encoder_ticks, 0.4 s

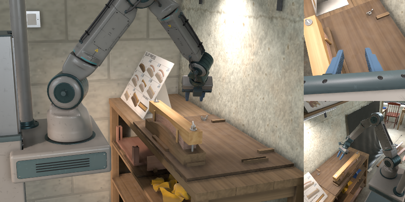R joints 20 30 24 114 54 37 63, 564 139 187, 20 65 -73, 95 -30 0, 45. Torso joints 537. Base. Camera -91 -1303 596, 30 92 -26, 95 -31 1
2275,2395,2318,3341,2662,2470,2765,45,537,0,0,2048

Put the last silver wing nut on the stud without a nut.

2140,2444,2322,3257,2738,2310,2901,40,537,0,0,2048
